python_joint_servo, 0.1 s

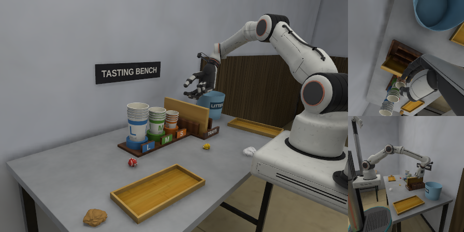R joints 32 53 58 -1 106 28, 705 -166 1014, 15 95 -27, -10 -26 -96, 24, tips 21 44 177, 33 89 178, 8 89 177, -14 57 93, -30 55 85. Torso joints 559. Base. Camera -40 828 1271, 61 -73 -31, -75 -65 7
arm.servo_j([0.556, 0.924, 1.017, -0.009, 1.852, 0.492])
arm.gripper.move(0.024)
arm.move_thumb(0.021, 0.044, 0.177)
arm.move_index(0.033, 0.089, 0.178)
arm.move_middle(0.008, 0.089, 0.177)
arm.move_ring(-0.014, 0.057, 0.093)
arm.move_little(-0.030, 0.055, 0.085)
torso.move(0.559)
base.move(0.000, 0.000, 0.000)

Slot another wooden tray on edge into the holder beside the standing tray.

arm.servo_j([0.508, 0.732, 1.264, 0.031, 1.643, 0.684])
arm.move_index(0.033, 0.088, 0.178)
arm.move_middle(0.008, 0.088, 0.178)
arm.move_ring(-0.014, 0.057, 0.094)
